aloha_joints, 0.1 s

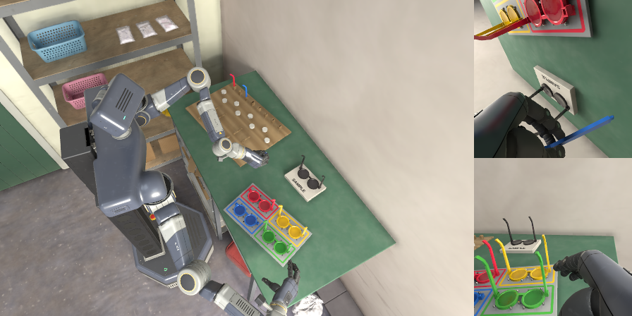R joints 79 70 -52 26 114 -102 -48, 411 -558 117, 8 75 -66, 96 12 24, 96, tips 15 -12 123, 21 106 124, 4 106 125, -13 107 122, -28 104 102. L joints -1 104 -118 91 37 -59 9, 572 -64 138, 85 38 -36, -23 89 40, 2, tips 15 -38 124, 24 -55 125, 6 -55 125, -10 -41 63, -21 -40 57. Torso joints 575. Base. Camera 176 -744 1274, 20 52 -83, 93 -36 0
[-0.025, 1.807, -2.066, 1.581, 0.648, -1.035, 0.149, 0.02, 0.015, -0.038, 0.124, 0.024, -0.055, 0.125, 0.006, -0.055, 0.125, -0.010, -0.041, 0.063, -0.021, -0.040, 0.057, 1.377, 1.219, -0.907, 0.459, 1.993, -1.785, -0.846, 1.00, 0.015, -0.012, 0.123, 0.021, 0.106, 0.124, 0.004, 0.106, 0.125, -0.013, 0.107, 0.122, -0.028, 0.104, 0.102, 0.575, 0.000, 0.000, 0.000]

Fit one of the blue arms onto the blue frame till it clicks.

[-0.188, 1.753, -2.058, 1.472, 0.651, -1.121, 0.182, 0.00, 0.016, -0.040, 0.124, 0.024, -0.053, 0.125, 0.006, -0.054, 0.125, -0.010, -0.040, 0.063, -0.021, -0.040, 0.057, 1.376, 1.217, -0.908, 0.457, 1.993, -1.785, -0.848, 1.00, 0.015, -0.012, 0.123, 0.021, 0.106, 0.124, 0.004, 0.106, 0.125, -0.013, 0.107, 0.122, -0.028, 0.104, 0.102, 0.576, 0.000, 0.000, 0.000]
